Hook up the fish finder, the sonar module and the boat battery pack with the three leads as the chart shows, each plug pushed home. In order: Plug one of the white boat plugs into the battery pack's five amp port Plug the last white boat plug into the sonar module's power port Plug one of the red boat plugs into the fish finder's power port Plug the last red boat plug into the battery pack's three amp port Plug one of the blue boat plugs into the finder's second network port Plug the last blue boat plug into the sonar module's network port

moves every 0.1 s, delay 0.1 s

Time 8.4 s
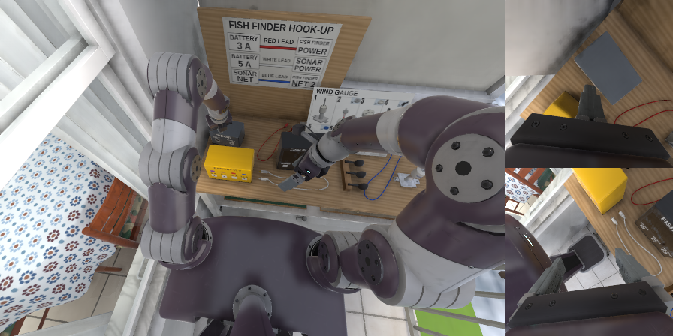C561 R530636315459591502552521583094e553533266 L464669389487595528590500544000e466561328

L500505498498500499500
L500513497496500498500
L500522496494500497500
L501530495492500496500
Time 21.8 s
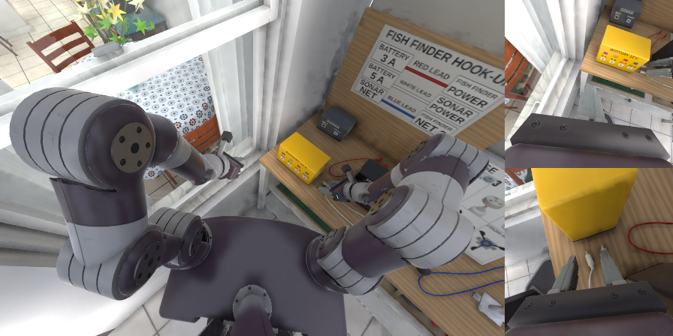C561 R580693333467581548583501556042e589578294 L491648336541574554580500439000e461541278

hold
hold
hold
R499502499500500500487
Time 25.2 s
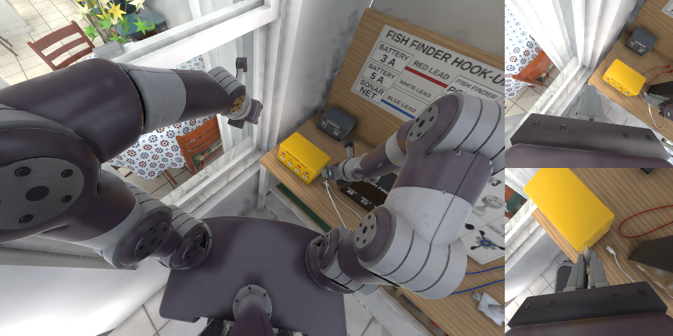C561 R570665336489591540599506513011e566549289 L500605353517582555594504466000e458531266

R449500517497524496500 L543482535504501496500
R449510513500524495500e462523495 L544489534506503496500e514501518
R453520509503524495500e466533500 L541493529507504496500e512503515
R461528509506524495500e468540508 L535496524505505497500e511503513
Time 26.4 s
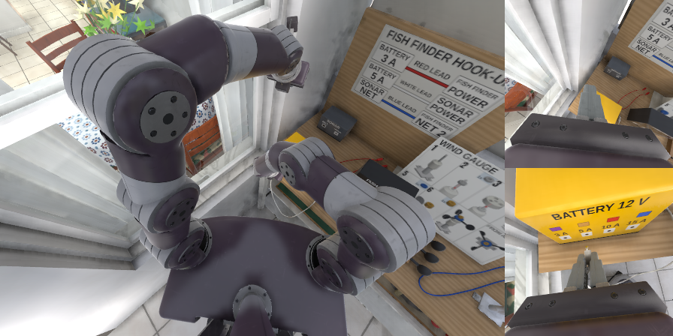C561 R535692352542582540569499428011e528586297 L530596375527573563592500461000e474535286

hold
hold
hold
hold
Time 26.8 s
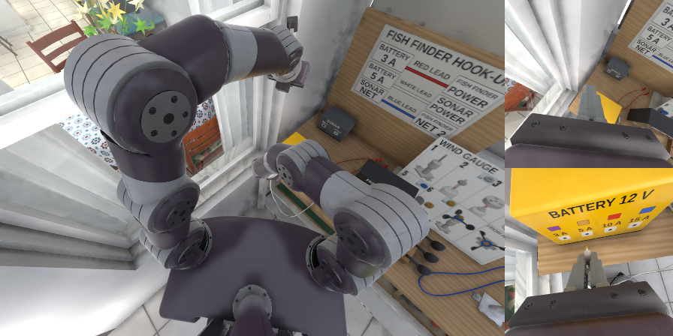C561 R535693352543581540568500427011e527587298 L530596375527573563592500461000e474535286

hold
hold
hold
hold
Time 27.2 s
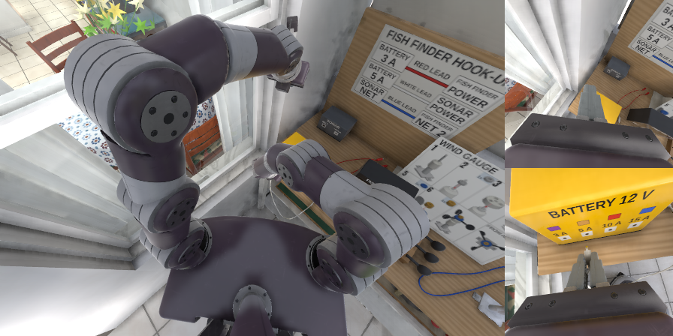C561 R535693352543581540568500427011e527587298 L530596375527573563592500461000e474535286

hold
hold
hold
hold
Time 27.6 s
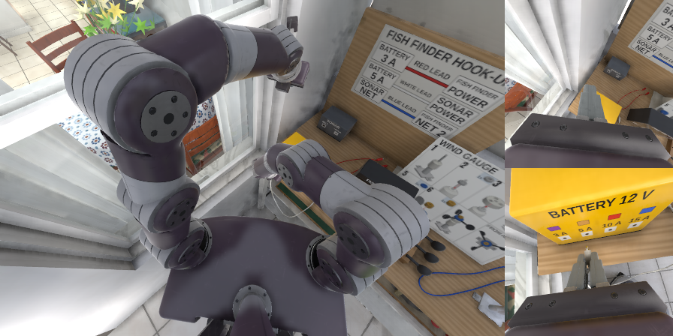C561 R535693352543581540568500427011e527587298 L530596375527573563592500461000e474535286

hold
hold
R502499500
R503500502
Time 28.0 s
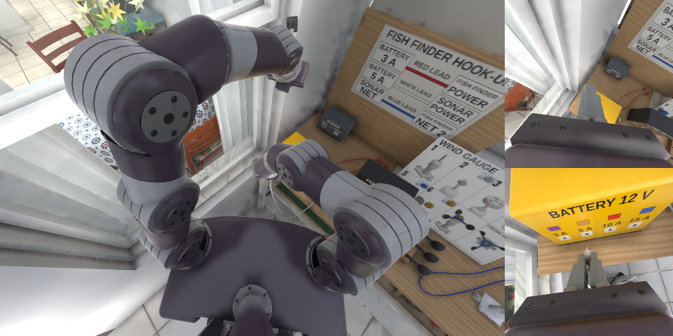C561 R535693352543581540568500427011e527587298 L530596375527573563592500461000e474535286

R504500502
R505500502500500501500
R505499502
R505499502
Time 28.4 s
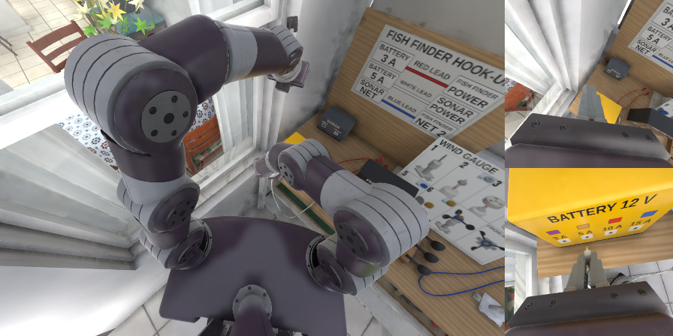C561 R536694353542581540568500427011e529587298 L530596375527573563592500461000e474535286

R505500502
R505500502499500500500
R504500502
R504499503
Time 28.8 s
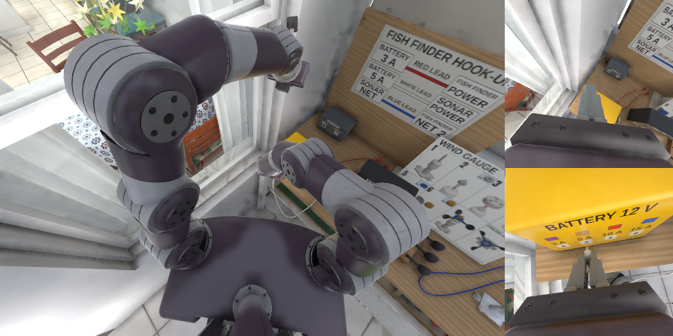C561 R539694355542582539569500427011e530587299 L530596375527573563592500461000e474535286

R504499503
R504499503
R504499503
R504499503
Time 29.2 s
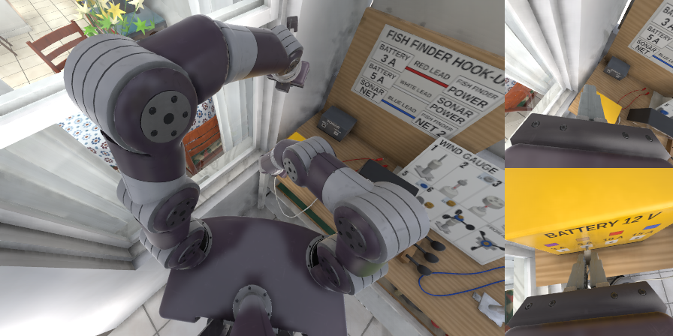C561 R540694356542582539569500427011e531588300 L530596375527573563592500461000e474535286

R505499504
R506499505
R507499505
R507499506
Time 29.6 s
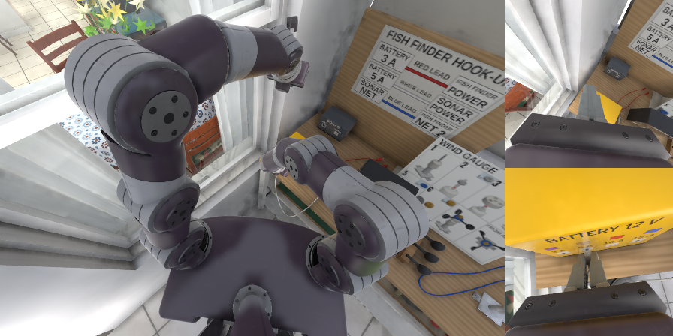C561 R542694357541582539569500427011e532588302 L530596375527573563592500461000e474535287

R506499504
R501499500500500500500
R501499500501500499500
hold
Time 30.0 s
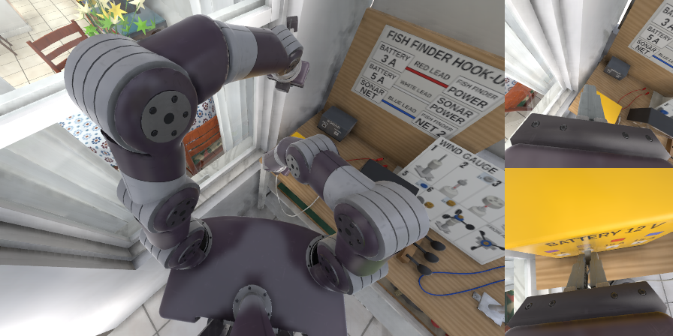C561 R542694358541583538569500427011e533587302 L530596375527573563592500461000e474535286

hold
hold
hold
R500499499500500500500
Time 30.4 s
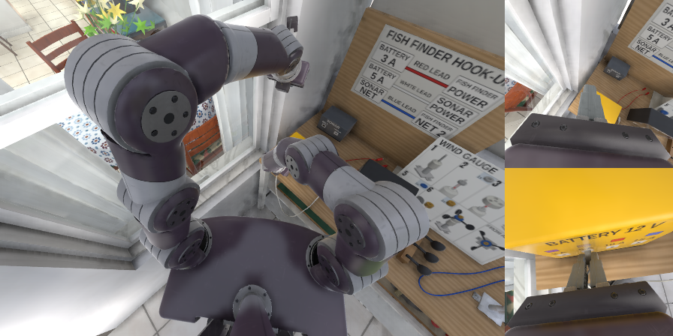C561 R542694358541583539569500427011e532588302 L530596375527573563592500461000e474535286

hold
hold
hold
R500499499500500500517
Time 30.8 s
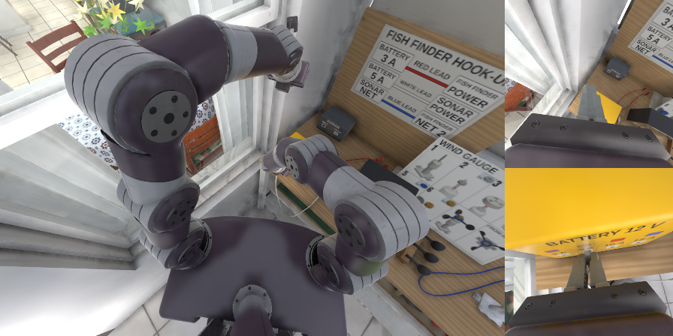C561 R542694357541583539569500427011e532587301 L530596375527573563592500461000e474535286

hold
hold
hold
hold
R499497499501500500500
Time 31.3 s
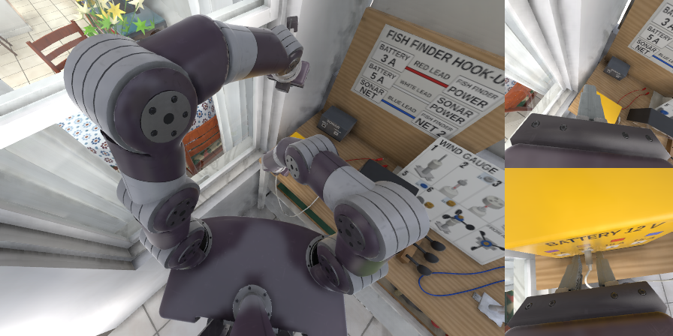C561 R542694357541583538569500427028e532587301 L530596375527573563592500461000e474535286

R499493498501501499500
R498488493500500499500
R498483488499498499514
R502483479498496498500
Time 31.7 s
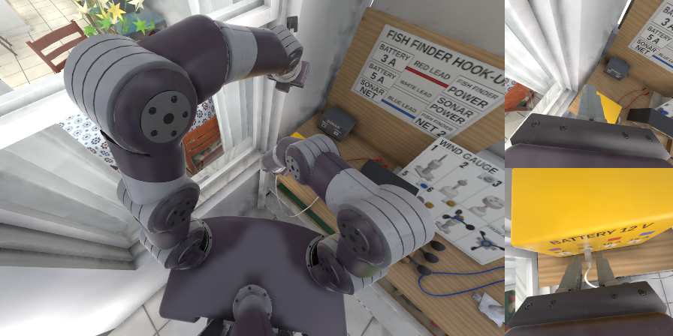C561 R541690355542582539569500428028e532585300 L530596375527573563592500461000e474535286

R507485470496493497500
R515491461492490496500e509478483 Le500500500
R522498456490487496500e510478489 Le500500500
R530503457489486495500e512483494 Le500500500
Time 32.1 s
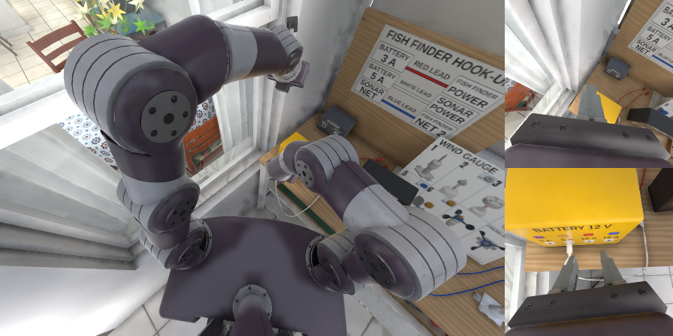C561 R545685342540583538577491437042e534577292 L530596375527573563592500461000e474535286

R535506461488485494500e515489498 Le500500500
R541507470490484494500e521495500
R546506480493483495500e529498500
R548506493499483497500e536503499
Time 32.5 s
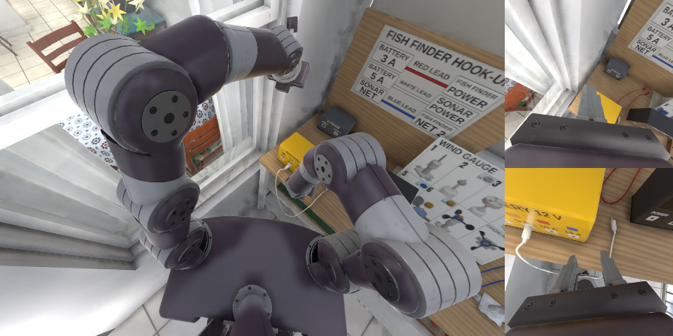C561 R561688328538586535589477460042e542572290 L530596375527573563592500461000e474535286

R547507504504483499500e540509496
R541507511509485503500e541514491 Le499504499
R535506515513487506500e542516492 Le500500500
R526505514513490507500e541514506
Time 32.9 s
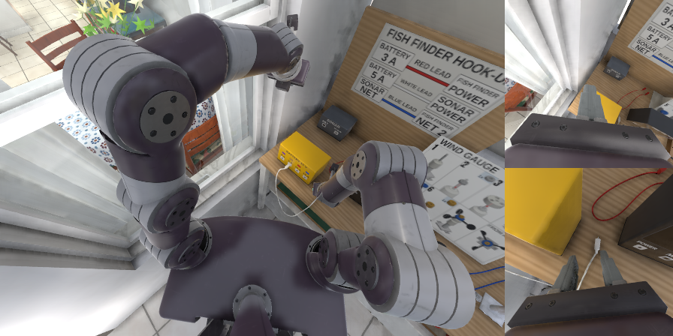C561 R580691331526583549596481480042e558574288 L530595375527573563592500461000e473535286

R518504511512492508500e547511525 Le501498501
R512504510511494508500e553511535 Le499500500
R507504508509497507500e544512528 Le500501499
R505502505506498505500e529511515
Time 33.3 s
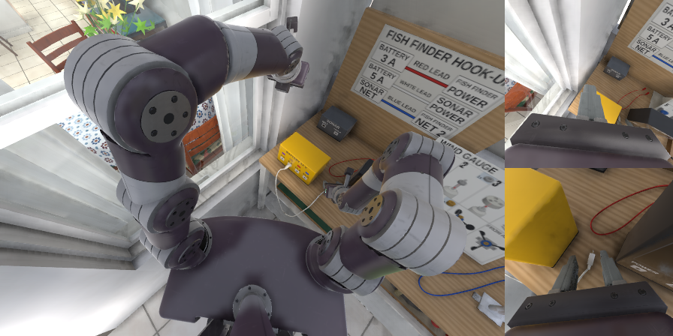C561 R587693335510576564599496489042e578579297 L530596375527573563592500461000e473535286

R502500501504499503500e516506507 Le501498501
hold
hold
hold
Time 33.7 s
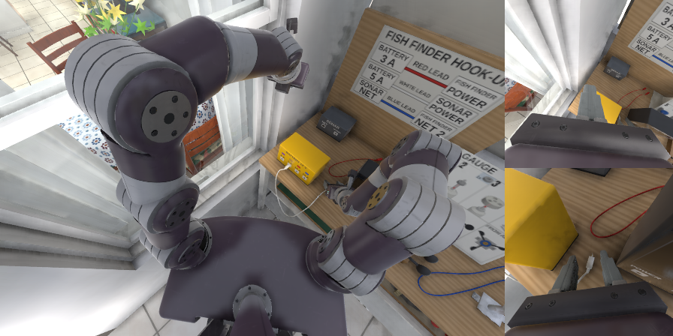C561 R588694337507574567600500490042e586583301 L530597375527573563592500461000e473535286

hold
hold
hold
R499504499500500500490
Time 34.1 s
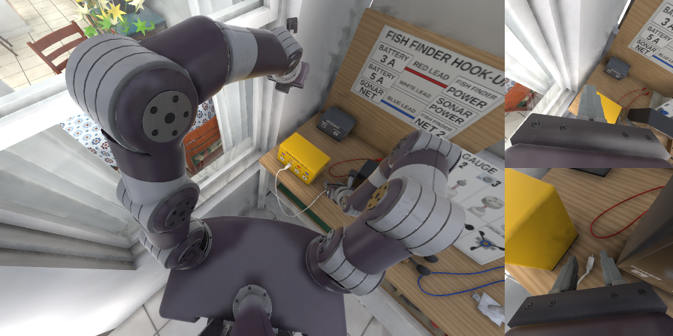C561 R588695337507574567600500490042e586583301 L530597375527573563592500461000e473535286

R498510499
R498514499499500500500
R498515499
R498512498
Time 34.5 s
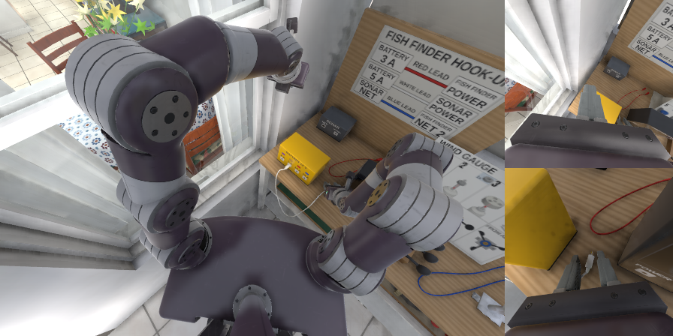C561 R587699337507574567600500490032e587587302 L530597375527573563592500461000e473535286

R499508498
R500503499
hold
hold
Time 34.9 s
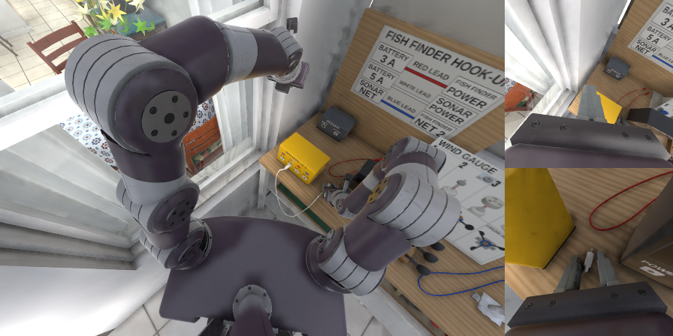C561 R587703337507574567600500490032e588591303 L530597375527573563592500461000e473535286

R499500499500499500468
R499500500
R500500500500500499500
hold
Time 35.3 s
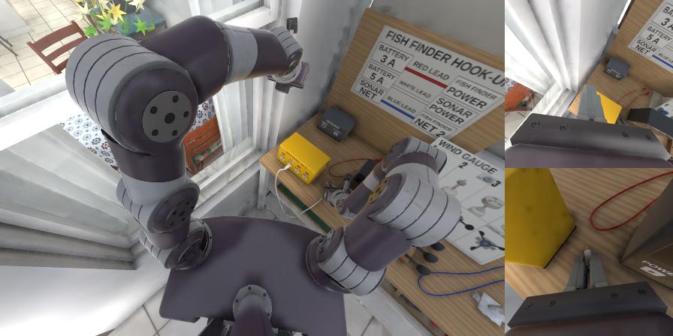C561 R587703337506574567600500491011e588591303 L530597375527573563592500461000e473535286

hold
hold
hold
hold
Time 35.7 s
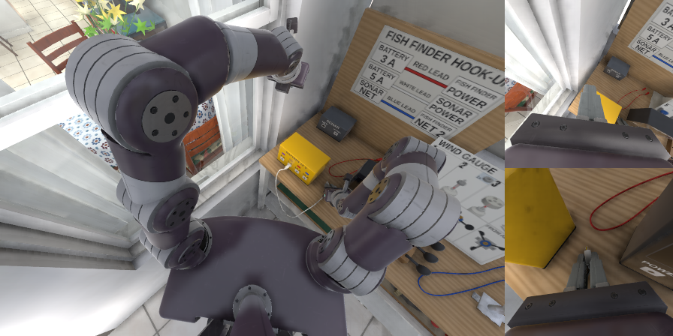C561 R587703337506574567600500491011e588591303 L530597375527573563592500461000e473535286

hold
R500496500
R499491500
R498481501499502498500
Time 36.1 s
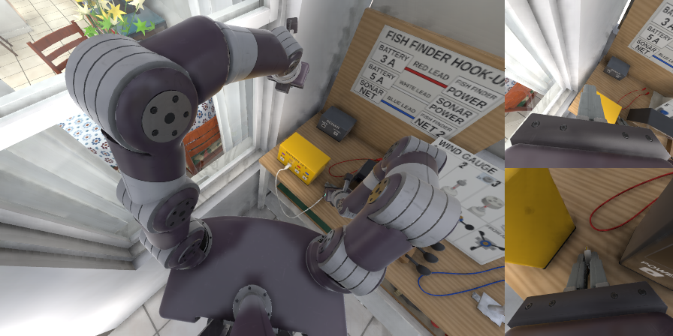C561 R587702337507574567600500491011e587590303 L530597375527573563592500461000e473535286

R498471502497504495500
R498460506496506492500
R499454510495509491500
R504451515495512491500
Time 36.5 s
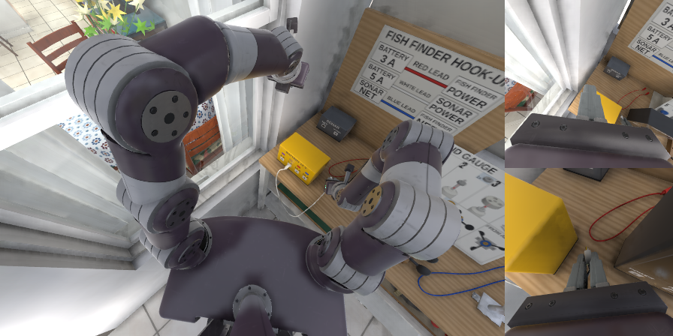C561 R587688338517576562598491484011e579578303 L530597375527573563592500461000e473535286

R508453521496515493500
R512461529499517497500
R515471537501517500500
R515484544502516502500
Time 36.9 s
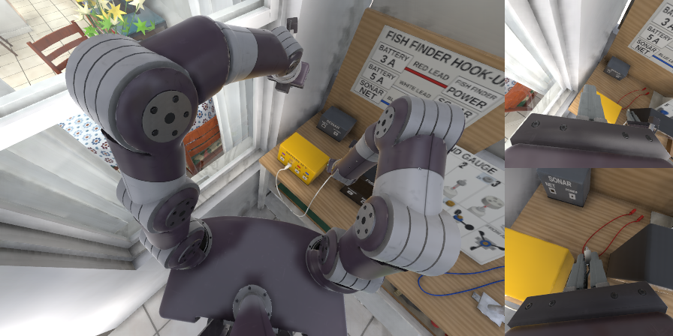C561 R592671349536577553591483463011e566560300 L530597375527573563592500461000e474535286

R514496548503515504500
R514507549505513505500
R512514550505512505500
R510521548505511504500
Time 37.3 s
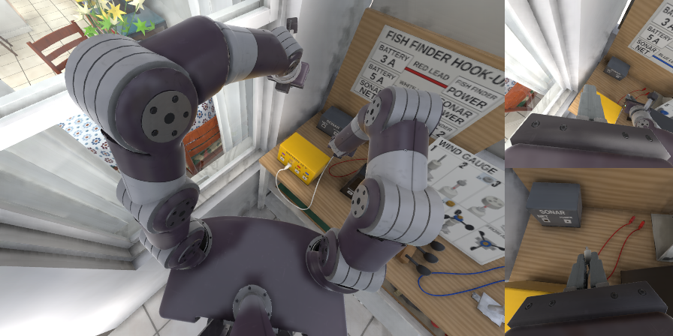C561 R598671370542577548582490444011e565563309 L530597375527573563592500461000e473535286

R507525545505509503500
R504529542506508502500
R501531537505507501500
R497530529504505500500
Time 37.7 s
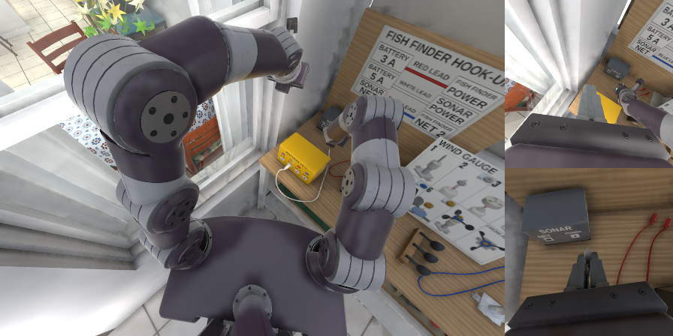C561 R600683389545576546574498433011e566579323 L530597375527573563592500461000e473535286

R496525522503504499500
R496517514503503499500
R497511507
R499505502
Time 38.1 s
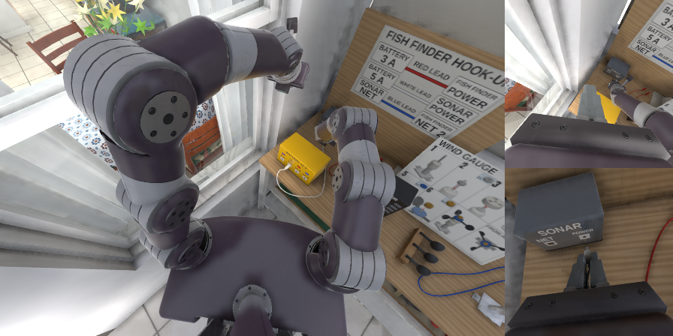C561 R599693398548575546570500428011e564593330 L530597375527573563592500461000e473535285

hold
hold
R499499498
hold
hold
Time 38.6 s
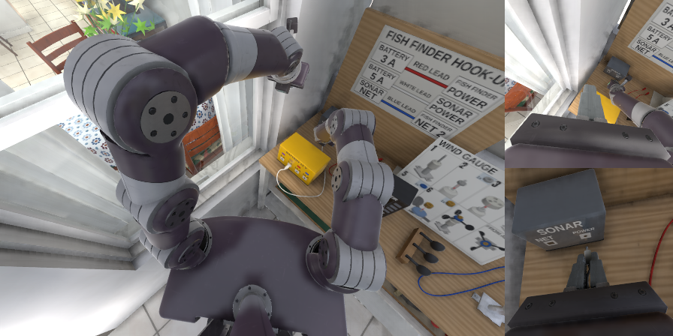C561 R599694398548574547570500429011e564595330 L530597375527573563592500461000e473535286

hold
R501499500
R502499501
R503499502500501499500
R503499503
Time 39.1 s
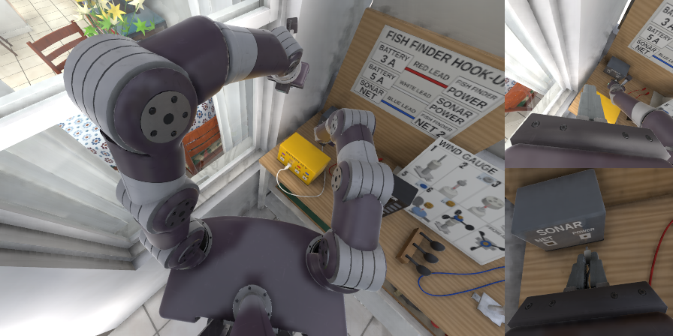C561 R599694399548574547570500429011e564596330 L530597375527573563592500461000e473535286

R503499503
R503499503
R503499503
R504499502
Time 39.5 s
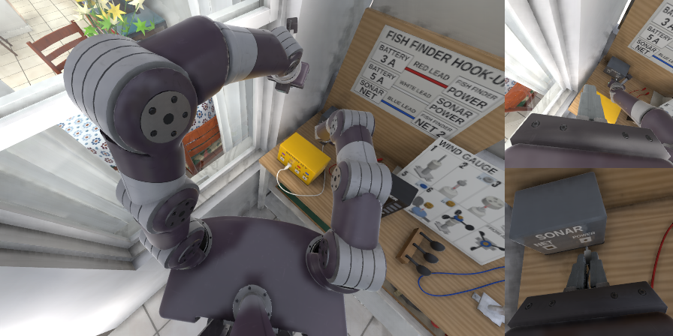C561 R601694400549574546569499428011e565597331 L530597375527573563592500461000e473535286

R504499502
R503499503
R502499503
R502498502
